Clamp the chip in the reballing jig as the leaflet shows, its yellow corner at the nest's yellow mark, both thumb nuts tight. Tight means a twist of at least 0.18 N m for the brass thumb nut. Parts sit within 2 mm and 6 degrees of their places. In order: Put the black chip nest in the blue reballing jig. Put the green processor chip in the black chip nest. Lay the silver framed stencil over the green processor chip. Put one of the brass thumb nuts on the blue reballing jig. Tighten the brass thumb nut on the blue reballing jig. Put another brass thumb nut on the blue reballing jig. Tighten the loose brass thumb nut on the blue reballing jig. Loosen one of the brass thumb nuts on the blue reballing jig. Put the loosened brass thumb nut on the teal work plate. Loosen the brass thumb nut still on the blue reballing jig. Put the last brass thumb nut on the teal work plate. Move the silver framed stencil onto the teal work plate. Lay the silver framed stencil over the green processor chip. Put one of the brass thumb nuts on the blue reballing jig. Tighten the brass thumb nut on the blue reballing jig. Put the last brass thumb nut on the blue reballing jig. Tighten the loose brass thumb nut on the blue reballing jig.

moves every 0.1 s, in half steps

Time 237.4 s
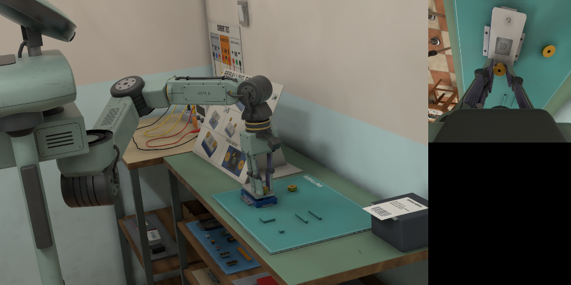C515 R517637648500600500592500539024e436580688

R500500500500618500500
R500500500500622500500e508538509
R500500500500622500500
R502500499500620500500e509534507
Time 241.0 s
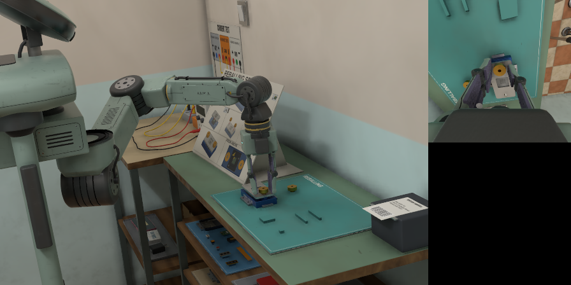C515 R516637648500600500403500477032e435579688

R500500500500380500500e504504500
R502500499500380500500
R500500500500378500500e500500500
R500500500500380500500
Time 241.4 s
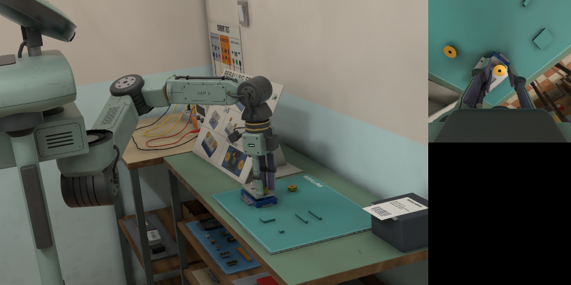C515 R517637648500600500457500410032e435579688

R500500500500380500500e501506502
R500500500500380500500
R502500499499380498500e500500500
R501500502500380500500e498498501
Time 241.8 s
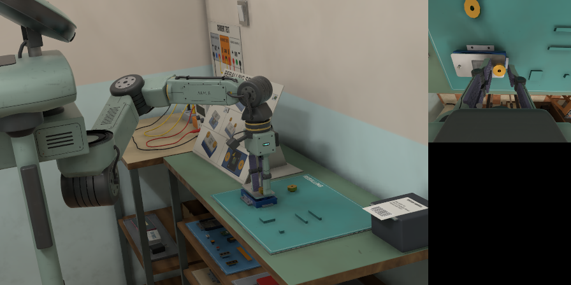C515 R517637648500600500543500410032e435578687

R499500503500378500500e502510503
R500500500500378500500
R500500500500380500500e499496498
R498500501500380500500e498502501
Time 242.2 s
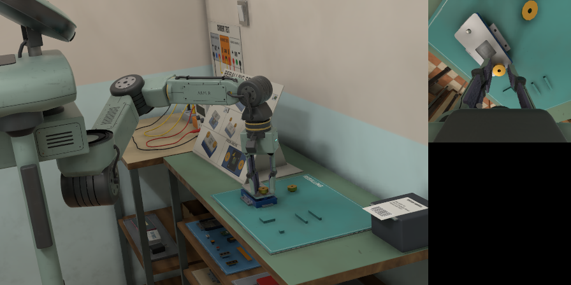C515 R517637648500600500598500478032e435578687

R500500500500380500500
R500500500502388499500
R500500500502430499500
R500500500500474500500
